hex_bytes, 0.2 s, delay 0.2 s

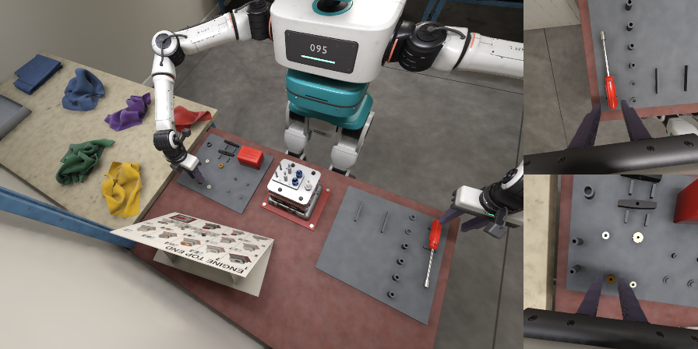R -394 827 448, 0 100 0, 88 0 -48, 32. L 444 744 194, 0 100 0, -90 0 43, 44. Base. Camera 866, -13 88 47, 99 15 0

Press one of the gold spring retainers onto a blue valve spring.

7FE80186C800800800BF2800800800800800800A84800800800
